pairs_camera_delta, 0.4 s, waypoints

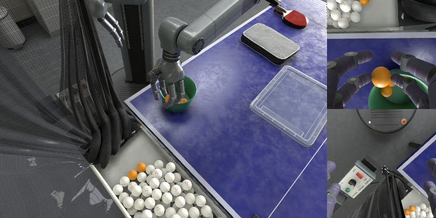R -261 -283 820, -2 54 84, 100 6 -1, 151, tips 22 -87 176, 22 87 176, -22 87 176, -22 -87 176. L 8 -43 806, -9 73 68, -65 -56 52, 31, tips 22 25 176, 22 -25 176, -22 -27 176, -22 27 176. Camera 823, 3 -54 -84

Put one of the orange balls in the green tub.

R: position x=+0 y=+0 z=+0 rotation rx=-0.1 ry=+0.0 rz=+0.0 | L: position x=+55 y=-75 z=+60 rotation rx=+9.0 ry=-3.0 rz=-0.3 grip=+1 index index_x=+0 index_y=+0 index_z=+0 middle middle_x=+0 middle_y=+2 middle_z=+0 ring ring_x=+0 ring_y=-2 ring_z=+0
